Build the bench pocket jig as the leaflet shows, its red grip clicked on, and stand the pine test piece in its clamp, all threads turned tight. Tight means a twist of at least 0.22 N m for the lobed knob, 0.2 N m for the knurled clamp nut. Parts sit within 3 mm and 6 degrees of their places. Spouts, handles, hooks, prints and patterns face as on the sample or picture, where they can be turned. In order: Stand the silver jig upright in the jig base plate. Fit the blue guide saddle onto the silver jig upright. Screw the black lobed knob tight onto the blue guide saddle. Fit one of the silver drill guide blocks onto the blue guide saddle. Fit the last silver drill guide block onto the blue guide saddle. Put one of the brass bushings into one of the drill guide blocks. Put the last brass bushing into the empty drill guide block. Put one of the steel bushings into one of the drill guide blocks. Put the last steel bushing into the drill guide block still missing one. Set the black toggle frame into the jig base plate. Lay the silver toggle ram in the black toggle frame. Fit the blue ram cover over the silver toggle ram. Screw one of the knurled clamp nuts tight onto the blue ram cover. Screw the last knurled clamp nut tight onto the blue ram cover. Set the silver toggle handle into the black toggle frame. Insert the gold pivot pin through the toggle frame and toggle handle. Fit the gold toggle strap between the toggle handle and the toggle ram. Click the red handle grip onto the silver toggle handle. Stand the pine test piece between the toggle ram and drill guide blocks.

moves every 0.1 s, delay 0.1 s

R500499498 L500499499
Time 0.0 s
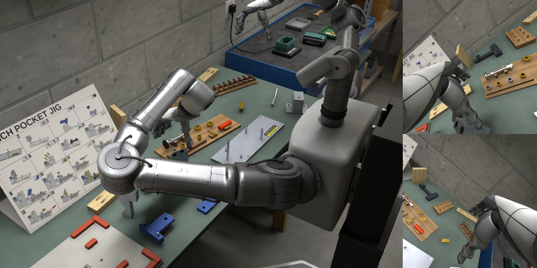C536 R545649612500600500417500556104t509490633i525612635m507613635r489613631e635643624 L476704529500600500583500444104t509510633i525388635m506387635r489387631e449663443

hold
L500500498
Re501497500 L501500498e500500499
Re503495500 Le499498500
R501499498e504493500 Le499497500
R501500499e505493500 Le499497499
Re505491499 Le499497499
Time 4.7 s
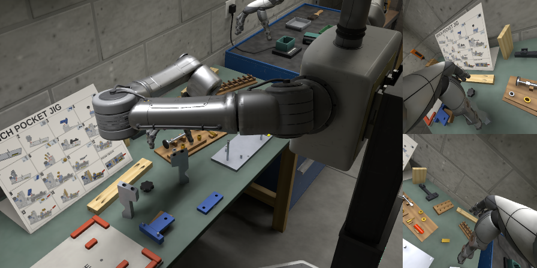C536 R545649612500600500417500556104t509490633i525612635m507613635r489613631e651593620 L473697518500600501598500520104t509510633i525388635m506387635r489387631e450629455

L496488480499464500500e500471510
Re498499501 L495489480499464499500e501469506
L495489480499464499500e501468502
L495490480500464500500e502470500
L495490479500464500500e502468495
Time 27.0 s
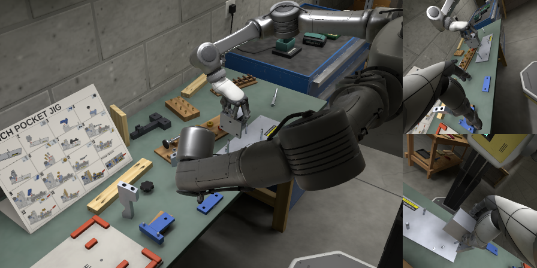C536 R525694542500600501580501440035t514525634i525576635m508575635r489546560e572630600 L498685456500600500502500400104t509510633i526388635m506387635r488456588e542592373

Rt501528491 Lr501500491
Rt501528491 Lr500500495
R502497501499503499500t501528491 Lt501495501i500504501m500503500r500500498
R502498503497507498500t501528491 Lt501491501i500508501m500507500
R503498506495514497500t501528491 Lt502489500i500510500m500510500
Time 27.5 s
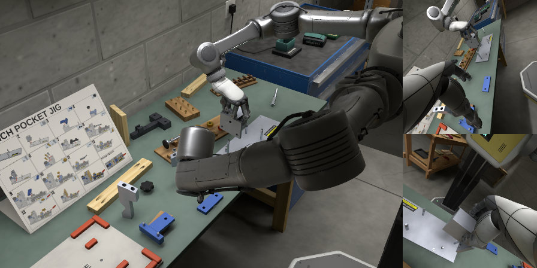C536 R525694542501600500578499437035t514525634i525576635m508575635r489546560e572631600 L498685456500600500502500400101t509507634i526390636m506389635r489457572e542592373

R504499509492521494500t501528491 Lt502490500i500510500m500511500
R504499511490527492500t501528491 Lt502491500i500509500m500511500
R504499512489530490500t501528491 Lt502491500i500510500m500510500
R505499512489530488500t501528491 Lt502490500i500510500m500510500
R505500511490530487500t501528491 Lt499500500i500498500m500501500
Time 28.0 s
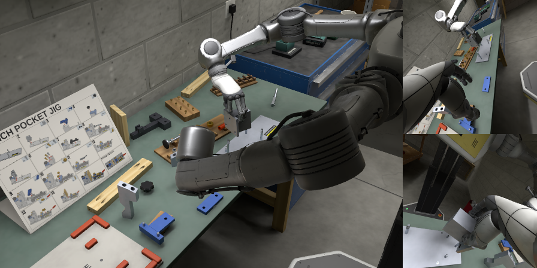C536 R526694546510598481543479412035t514525634i525576635m508575635r489546560e581639610 L498685456500600500502500400068t512491634i526408636m506406635r489457572e542592373

R504500511491530485500t501529491 Lt501484499i499506500m500508499r500500498
R504500511491530484500t501529492m499487496 Lt500499500i500501499m500502500r500500499
R504500511492529483500t501529491 Lt500498500m500505500r500500501
R505500511493527481500t501529491 Li500502500r500500501
R505501511493527479500t501529491 Lt501481497i499510499m500509498r500500499
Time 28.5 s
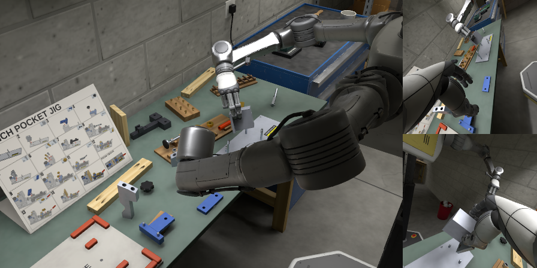C536 R528695551521589459484461409035t514524634i525576635m508575635r489546560e596650621 L498685456500600500502500400056t513484634i526411635m506413635r489457571e542592373

R504501511494526478500t501529491 Lt504461489i499520497m500517495r500500497
R504502511495525477500t501529491 Lt499504500i501499500m500498500r500500501
R504502511495524476500t501529491 Lr500500502
R505503511496523475500t501529491 Lm500490503
R504503511497522474500t501529491
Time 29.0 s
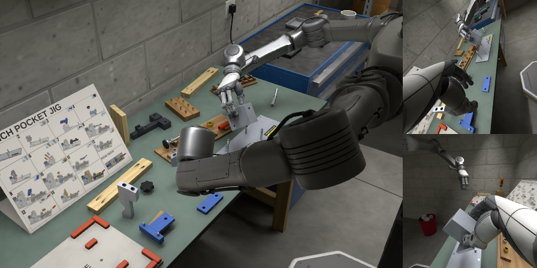C536 R530696556531572438431472433035t514524634i525576635m508575635r489546560e609653629 L498685456500600500502500400048t514480634i526416635m506416634r489457571e542592373

R504504510497521473500t501529491 L503498504501502500500
R504504509497519472500t501529491 L506498511502504499500
R504504509498517472500t501529491 L510496524504509499500
R504504509499515473500t500529491 L514494537506514499500
R503503507499512477500t500529491 L518493548509519498500
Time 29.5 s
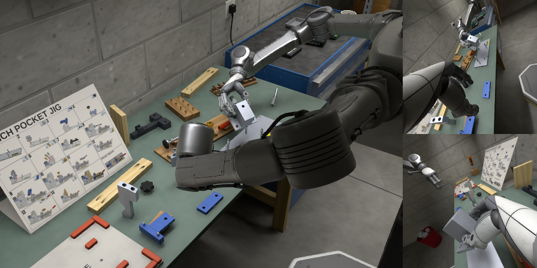C536 R531698560538552423408512462035t514524634i525576635m508575635r489546560e614648633 L501684463502600504493505400054t513484634i526414635m506414635r489457572e539593374

R503502505499508484500t500529491 L520494554510521498500
R502501503500504491500t500529491 L521495556511521499500
Rt500529491e495495499 L522495556512521500500e459517533
Rt500529491 L522496556512521500500
Rt500529491 L521496556513521501500
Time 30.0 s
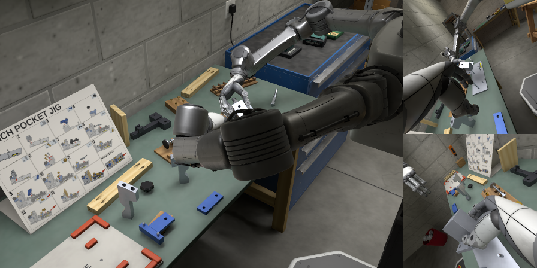C536 R532700562540543419409531472035t514525634i525576635m508575635r489546560e613642634 L511682492509597521457523413054t513484634i526414635m506414635r489457572e521601386

R502498501t500529491 L522498556513521502500
R502498501499500500500t500529491 L522498557513521503500
Rt500529491 L522498557513520504500
Rt500529491 L522498556514519505500
Rt500529491 L521498554514519505500
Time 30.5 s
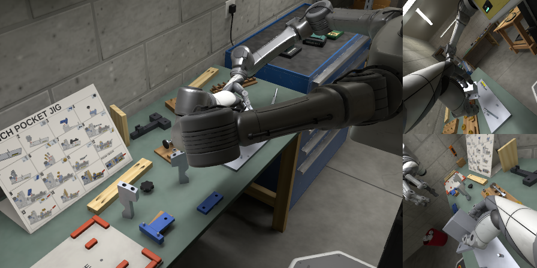C536 R532700562540543419409531471035t514525634i525576635m508575635r489546560e613642634 L521681523516591538427537442054t513484634i526414635m506414635r489457572e503614409

Rt500529491 L519498549513517505500
Rt500529491 L516498539510513504500
Rt500529491 L511498527507508503500
Rt500529491 L507499515504505502500
Rt500529491
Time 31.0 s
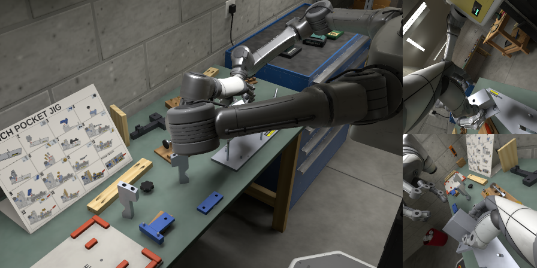C536 R532700562540543419409531471035t514525634i525576635m508575635r489546560e613642634 L529680544521585549413539469054t513484634i526414635m506414635r489457572e495625431

Rt500529491 L502499500501500501500
Rt499529491
Rt499529491 L501499499
Rt499529491 L502502501
Rt499529491 L504507504
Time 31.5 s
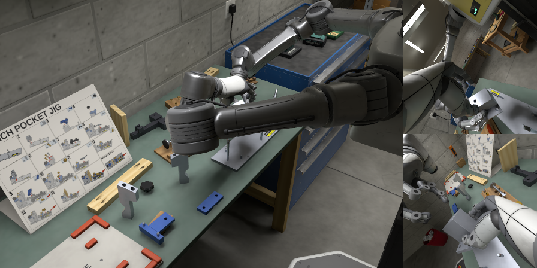C536 R532700562540543419409531471035t514525634i525576635m508575635r489546560e613642634 L529681545520584550413539470054t513484634i526414635m506414635r489457572e494625432

Rt499529491 L506512507
Rt499529491 L506514508501500501500e499510510
Rt499529491 L505514507e499509511
Rt499529491 L505512507
Rt499529491 L505511506
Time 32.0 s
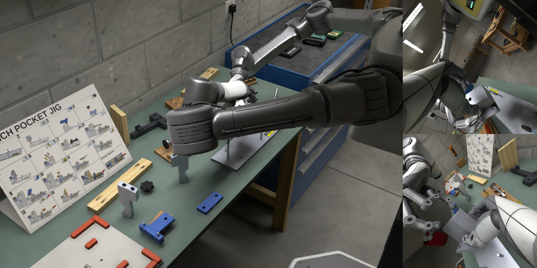C536 R532700562540543419409531471035t514525634i525576635m508575635r489546560e613642634 L531687549520584551413538470054t513484634i526414635m506414635r489457572e494629436

Rt499529491 L504510506
Rt499529491 L504510506
Rt499529491 L504509506500499500500
Rt499529491 L503507504
Rt499529491
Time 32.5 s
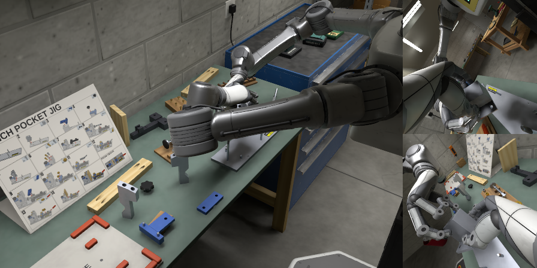C536 R532700562540543419409531471035t514525634i525576635m508575635r489546560e613642634 L533693552519584551413539470054t513484634i526414635m506414635r489457572e494634440

Rt499529491
Rt499529491
Rt499529491 L502499500
Rt499529491
Rt498529491 L501499500500501500500
Rt498529491 L501499500
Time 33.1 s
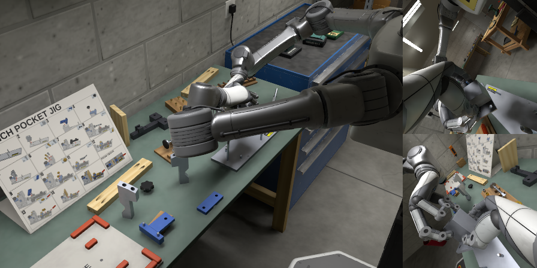C536 R532700562540543419409531471035t514525634i525576635m508575635r489546560e613642634 L533694553519584551413538470054t513484634i526414635m506414635r489457572e494634441

Rt498529491
Rt498529491
Rt498529491
Rt498529491
Rt498529491 Lt501495500i500503500m500503500
Rt498529491 Lt501494500i500505500m500505500
Rt498529491 Lm500505500
Rt498529491 Lt501496500i500505500m500505500
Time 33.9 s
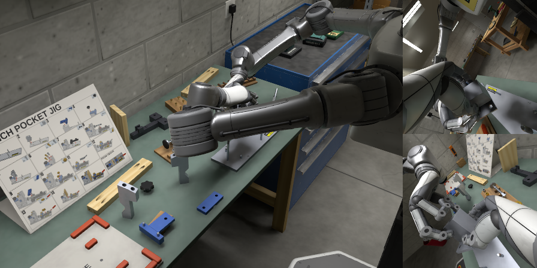C536 R532700562540543419409531471035t514525634i525576635m508575635r489546560e613642634 L533694553520584551413539470047t513480634i526417635m506417635r489457572e494634441

Rt498529491 Li500505500m500505500
Rt498529491 Lt500497500i500505500m500505500
Rt498529491i499487497 Lt500501500i500505500m500505500
Rt498529491 Li500501500m501500500
Rt498529491m499487495 Lt501490498i499504499m500504498r500500498
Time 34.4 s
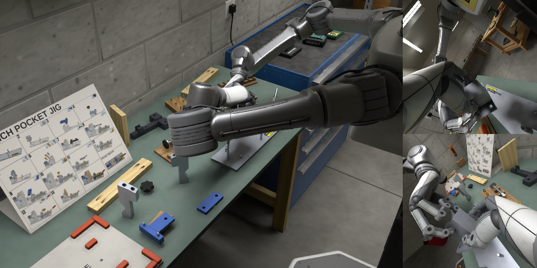C536 R532700562540543419409531471035t514525634i525576635m508575635r489546560e613642634 L533694553520584551413539470038t514478634i526424635m506424636r489457572e494634441

Rt498529491 Lt502478496i498509498m500509497r500500497
Rt498529491 Lt503471492i498513496m499514495r500500497
Rt497529491 Lt502473492r500500497
Rt497529491 Lt502473492i499515496m499515495r500500497
Rt497529491 Lt502473492m500515495r500500497
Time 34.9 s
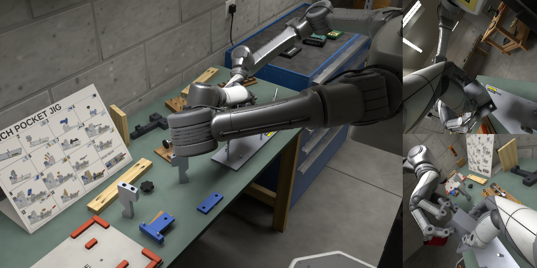C536 R532700562540543419409531471035t514525634i525576635m508575635r489546560e613642634 L533694553520584551413539470034t514475634i525425635m506425635r489456568e494634441

Rt497529491 Lt502473492r500500497
Rt497529491 Lt502472492r500499497
Rt497529491 Lt502472492i498514497r500499497
Rt498515497i499493499m500493498 Lt502472492r500499497
Rt500499500i500499500m500499500 Lt502472492r500499498
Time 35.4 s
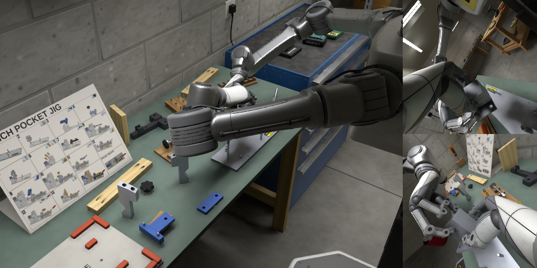C536 R532700562540543419409531471035t514525634i525576635m508575635r489546560e613642634 L533694553520584551413539470034t514475634i526425635m507425635r489456563e494634441

Ri500501500m500501500 Lt502472492r500499498
R501499499 Lt502472492r500498499
Rt500500499i500501500 Lt502472492
Rt500499500m500501500 Lt502472492
Rt499495500i500505500m500504500r500500501 Lt502472492
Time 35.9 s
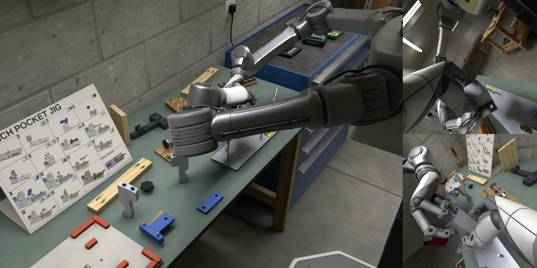C536 R532699562540542419409531471039t514522634i525578636m508577635r489546560e613642634 L533694553520584551413538470034t514476634i526425635m507425635r489453560e494635441

Rt499493500i500508500m499509500r500498505 Lt502472492
Rt499495500i500506500m499507500r500499506 Lt502472492m499514495
Rt500498500i500502500m499503500r500499506 Lt502472492
Rr500499506 Lt502472492
Rt500501500 Lt501472491
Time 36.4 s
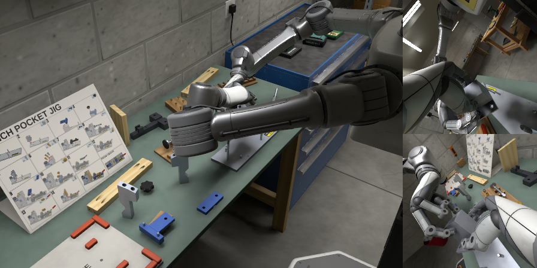C536 R532700562540542419409531471053t513516634i525585636m507585635r489545566e613642634 L533694553520584550413538470034t514476634i526425635m507425635r489453560e494635442

Rr500499503 Lt501472491
Lt501472492
Rr500500501 Lt501472492
Lt501472492
Lt501471492
R500497503 Lt501471492
R497494509 Lt501471492
R493490515 Lt501471492
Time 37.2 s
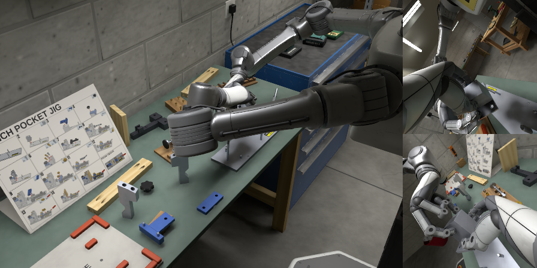C536 R532699562540542419409531471052t513517634i525585636m507585635r489544571e613642634 L533694553520584550413538470034t514476634i526426635m507425635r489453560e494634442

R491488519 Lt501471491
R491488519 Lt501471491
R493490517 Lt501471491
R495492512 Lt501471492
Lt501471492
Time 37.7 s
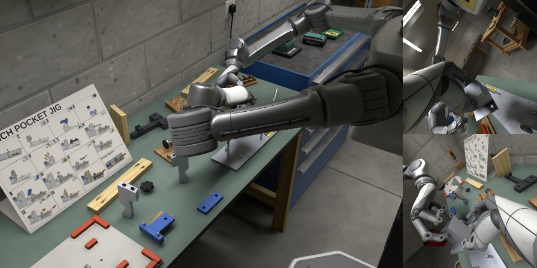C536 R528695571540542419409531471052t513517634i525585636m507585635r489544571e611639634 L533694553520584550413538470034t514476634i526426635m507425635r489453560e494634442

Lt501471491
Lt501471491
Lt501471491
Lt501471492
Lt501471492
Re493487499 Lt501471491
Re487476498 Lt501471491
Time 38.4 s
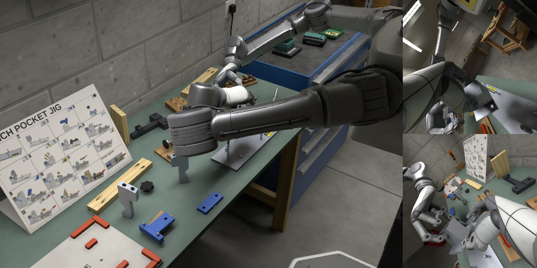C536 R527694573540542419409531471052t513517634i525585636m507585635r489544571e611639634 L533694553520584550413538470034t514476634i526426635m507425635r489453560e494634442

Re486472497 Lt501471491
Re485473495 Lt501471491
Re484473493 Lt501471491
Re481471490 Lt501471492e500500503
Re480472488 Lt501471492e500501502
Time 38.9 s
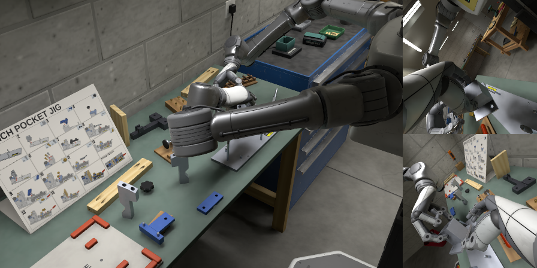C536 R527693573540542419409531471052t513517634i525585636m507585635r489544571e605624633 L533694553520584550413538470034t514476634i526426635m507425635r489453560e494634441

Re479473486 Lt501471491
R502499500501500500500e481473485 L501497499500499500500t501471491
R507496502505500502500e491476492 L500495496498496499500t501471491
R513492506510500504500e507473501 L497493493495492497500t500471491
R523485513518501508500 L494489488491485495500t500471491
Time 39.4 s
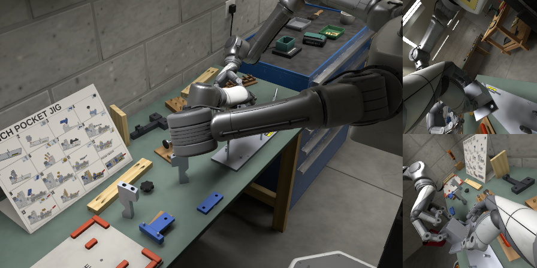C536 R527694573540544420409531472052t513517634i525585636m507585635r489544571e598609628 L533694552519585550414539468034t514476634i526426635m507425635r489453560e494634441

R533482518525501510500 L492487484487478492500t500471491
R540482522530501512500 L489484480486473492500t500471491
R542485523532502513500 L487486478485471492500t500471491
R543488523532502514500 L486489478485470493500t500471491i498513496
R542491523532501514500 L486491479485470494500t500471491
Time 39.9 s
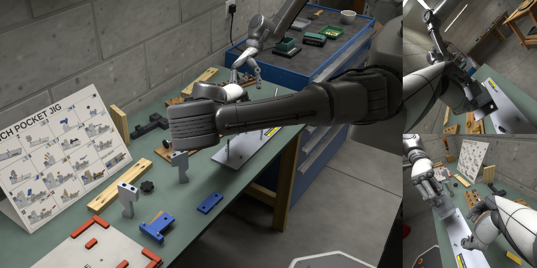C536 R543688584525581447403522487052t513517634i525585636m507585635r489544571e618585633 L527689544513592536440536429034t514476634i526425635m507425635r489453560e495620430

R538493521529501513500e542480503 L487493480486471496500t500471491
R534495519526501512500e543498509 L488494481487472497500t500471491
R531498516521501508500e538510511 L488494481488472498500t500471491
R522498511515501506500e528514509 L487494480487470500500t500472491
R513499506509501504500 L486494479487470501500t500472491
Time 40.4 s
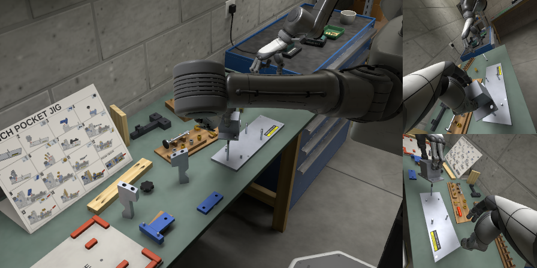C536 R561685597503600492400503497052t513517634i525585636m507585635r489544571e643578636 L519687532507598518489519402034t514476634i526425635m507425635r489453560e498596427

L486495480488471502500t500472491e511457520
R501500500501500500500 L489496483491477502500t500472492e508473514
L493497487493484502500t500472492e505486511
L497497492496491502500t500472492e502494506
Lt500472492
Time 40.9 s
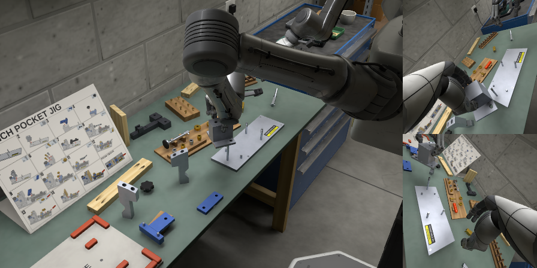C536 R564685599500600500400500498052t513517634i525585636m507585635r489544571e647580638 L513685523501600502534502406034t514476634i526425635m507425635r489453560e503578433

Lt500472492
Lt499472491i499513497
Lt499472491
R501499504 L503498503499497501500t499472491
R500499511e507505502 L507499509499493501500t499472492e494507515
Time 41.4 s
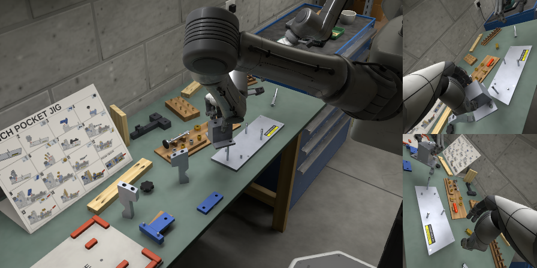C536 R564685599500600500400500498052t513517634i525585636m507585635r489544571e647580638 L512685522500600500536500407034t514476634i526425635m507425635r489453560e503578433

R499499522e513508503 L513501520499485501500t499472492e489516529
R498500532e516508503 L519504529499476502500t499472492e487518553
R498499532e513507502 L522507533499473503500t499472491e492514574
R499499525e509506502 L521511532499473503500t499472491e498512580
R500499513e504504502 L517513524500478503500t499472492e502514567
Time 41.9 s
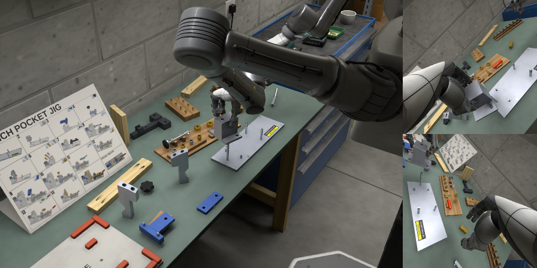C536 R562685611500600500400500498052t513517634i525585636m507585635r489544571e654583639 L518688533498600498563500423034t514476634i527425635m507425635r489453560e499583454

R501499504e500502501 L511514514500486502500t499472492e503515545
Re498501500 L506510505500493502500t499472492e502512526
L502504500500497501500t499472492e501506511
R500498497 Lt499472491e501501504
L501497499t499472491
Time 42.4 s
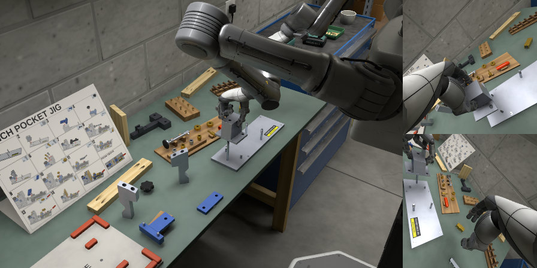C536 R562685614500600500400500498052t513517634i525585636m507585635r489544571e656584639 L523695540495600496580501440034t514476634i527425635m507425636r489453560e499590475

Lt499472491
L500498498501500499500t499472492
L498499497503500497500t499472492
L498501497t499472492
L499503497t499472491
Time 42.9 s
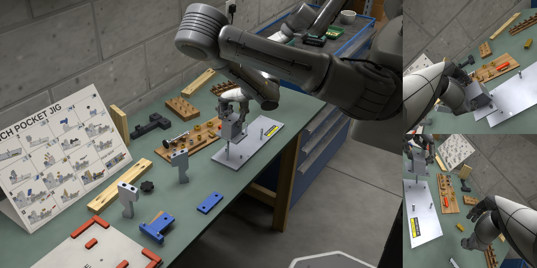C536 R562685615500600500400500498052t513517634i525585636m507585635r489544571e656584639 L523695540497600498580501440034t514476634i527425635m507425636r489453560e498590472

L501505498t499472491
L501506499t499472491e499506503
L501504499t499472491e500504503
Lt499472492e500501501
Lt499472492
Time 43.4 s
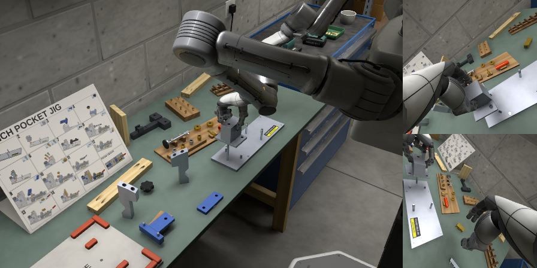C536 R562685615500600500400500498052t513517634i525585636m507585635r489544571e656584639 L523698540498600499580501440034t514476634i527425635m507425636r489453560e497594473

Lt499472491
Lt499472491
Lt499472491
Lt499472491
Lt499472491
L500497498t499472492
Lt499472492
Lt499472491
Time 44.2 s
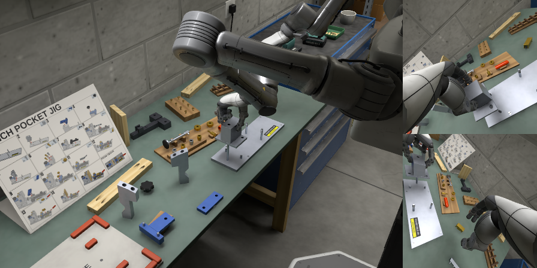C536 R562685615500600500400500498052t513517634i525585636m507585635r489544571e656584639 L523698540498600499580501440034t514476634i527425635m507425636r489453560e497594472

Lt499472491
L501499499t499472491
L501504499t499472491
L501508498t499472491
L500511498t499472491
L500512499t499472491e496519498
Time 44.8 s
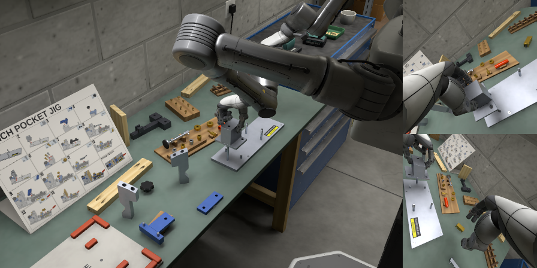C536 R562685615500600500400500498052t513517634i525585636m507585635r489544571e656584639 L523701540498600498580501440034t514476634i527425635m507425636r489453560e497596473

L501512499t499472492e495523496
L501512498t499472492
L501512499501500500500t499472491
L501512499t499472491
L501512499t499472491
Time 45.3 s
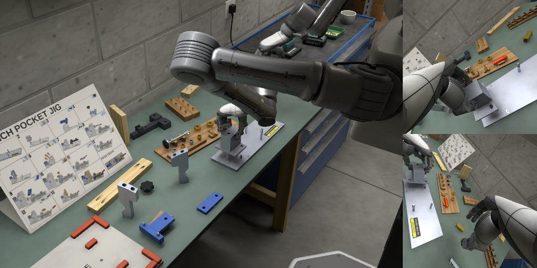C536 R562685614500600500400500498052t513517634i525585636m507585635r489544571e656584639 L523708540498600499580501440034t514476634i527425635m507425636r489453560e495606472

L501511499t499472491
L500509498t498472492
L500505498t498472492
L501502498t498472491
L501499499t498472491
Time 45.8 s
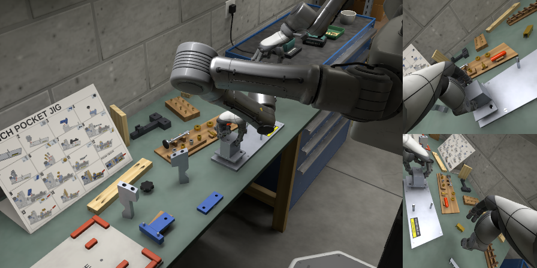C536 R562685614500600500400500498052t513517634i525585636m507585635r489544571e656584639 L523714540498600499580501440034t514476634i527425635m507425636r489453560e494612473

Lt498472491
Lt498472491
L500498499t498472491
L501503499t498472492
L501507498t498472492e498512496
L501508498t498472492e498518493
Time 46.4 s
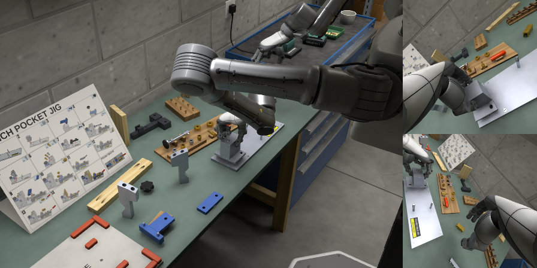C536 R562685614500600500400500498052t513517634i525585636m507585635r489544571e656584639 L523716540498600499580501440034t514476634i527425635m507425636r489453560e494613473

L500506498t498472491e498515493
L500502499t498472491e499508496
Lt498472491e499502499
Lt498472491
Lt498472491
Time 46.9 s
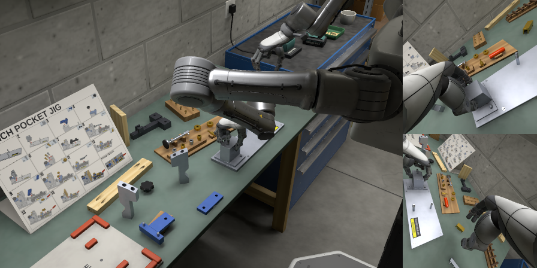C536 R562685614500600500400500498052t513517634i525585636m507585635r489544571e656584639 L523719540498600499580501440034t514476634i527425635m507425636r489453560e494620471

L501500498t498480495i499509498m499510497
Lt499494499i500503499m500503499
Lt500501500i500499500m500499500
hold
Li500499500m500499500
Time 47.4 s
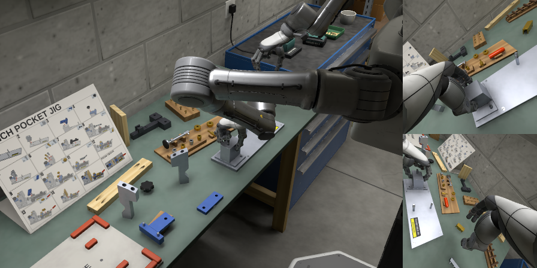C536 R562685614500600500400500498052t513517634i525585636m507585635r489544571e656584639 L523719540498600499580501440038t514477634i527424636m507424636r489453560e494620471

Lt500501500i500499500
Lt500503500i500497500m500497500
L500499499t499506500i499493500m500493500r500502503
Lt499507500i499492500m500492500r500501505
Lt499504500r500501506
Lt500501500r500501506
Lr500501505
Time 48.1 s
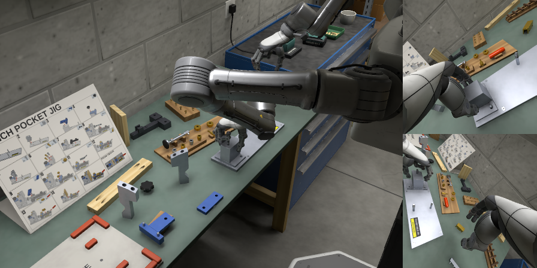C536 R562685614500600500400500498052t513517634i525585636m507585635r489544571e656584639 L523719540498600499580501440052t513484634i526416636m507415636r489454564e494620471

Lr500502504
Lr500501502
L501498499
L501491499
L500482498e499485496
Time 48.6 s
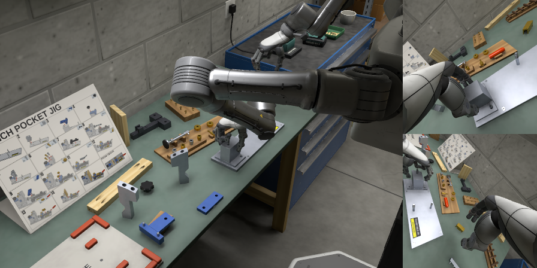C536 R562685614500600500400500498052t513517634i525585636m507585635r489544571e656584639 L523719540498600499580501440054t513484634i526415636m507414636r489457571e494620471

L497476493e499477491
L493473487500501500500e498473481
L485474476e498474466
L478477466e498475451
L474478460e501475442
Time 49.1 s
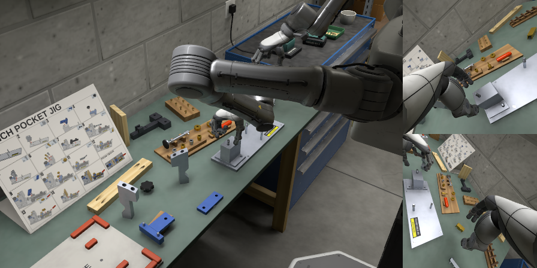C536 R562685615500600500400500498052t513517634i525585636m507585635r489544571e656584639 L518706533498600499579501439054t513484634i526414636m507414636r489457571e493609462

L472479458500501499500e506476436
L471482457e511487431
L471486456500501500500e515494429
L470492455e519494436
L469496455500501500500e523497439
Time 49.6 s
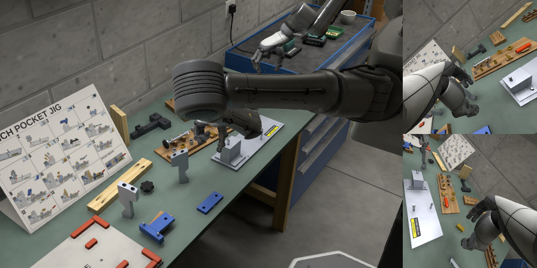C536 R562685614500600500400500498052t513517634i525585636m507585635r489544571e656584639 L503697511499600500578501438054t513484634i526414636m507414636r489457571e497600428

L470500455e525501443
L470503454e525500452
L470507455500501500500e524501460
L470511456e523506464
L471515458e518506474
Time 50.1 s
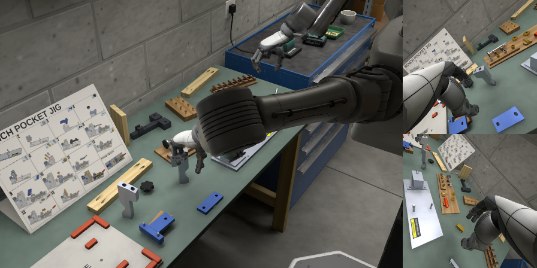C536 R562685614500600500400500498052t513517634i525585636m507585635r489544571e656584639 L487699487499600500577500436054t513484634i526414636m507414636r489457571e511599399

L472519459501500500500
L473524460501501500500
L474527461500501500500
R501499500 L476527464
L479525468500500500500
